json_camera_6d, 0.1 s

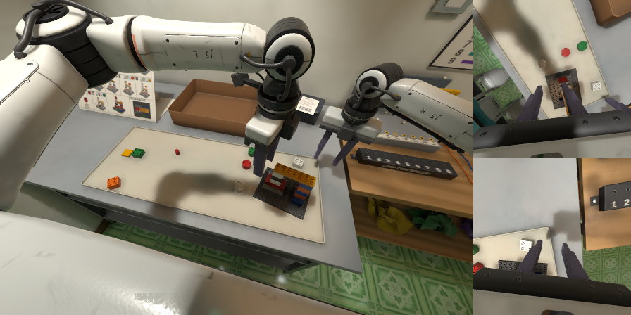R 298 1 552, 0 62 78, 85 41 -33, 48. L 70 16 427, 1 62 79, 55 -66 51, 48. Base. Head 14 52. Camera 500, 0 -62 -78
{"right": {"position": [0.298, 0.001, 0.552], "rotation": [0.520, -0.668, 0.533, 0.854, 0.405, -0.325], "gripper": 0.048}, "left": {"position": [0.070, 0.016, 0.427], "rotation": [-0.832, -0.433, 0.346, 0.555, -0.659, 0.509], "gripper": 0.048}, "base": [0.000, 0.000, 0.000], "head": [0.250, 0.900]}

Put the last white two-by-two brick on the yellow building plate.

{"right": {"position": [0.250, -0.007, 0.562], "rotation": [0.520, -0.668, 0.532, 0.854, 0.408, -0.322], "gripper": 0.048}, "left": {"position": [0.006, 0.021, 0.439], "rotation": [-0.787, -0.484, 0.383, 0.617, -0.616, 0.490], "gripper": 0.048}, "base": [0.000, 0.000, 0.000], "head": [0.250, 0.900]}
